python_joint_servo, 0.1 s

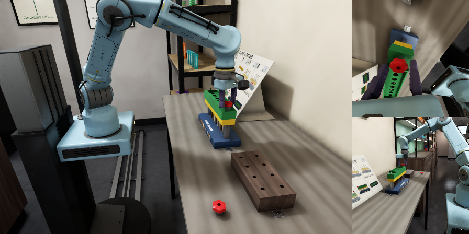R joints 60 39 52 93 -55 76 -140, 528 -240 170, 0 -1 -100, -87 -50 1, 46. Torso joints 509. Base. Camera 295 -897 428, 10 91 -40, 99 -12 -4
arm.servo_j([1.047, 0.674, 0.906, 1.630, -0.962, 1.333, -2.451])
arm.gripper.move(0.046)
torso.move(0.509)
base.move(0.000, 0.000, 0.000)

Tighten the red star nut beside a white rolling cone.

arm.servo_j([1.061, 0.703, 0.943, 1.606, -1.008, 1.362, -2.748])
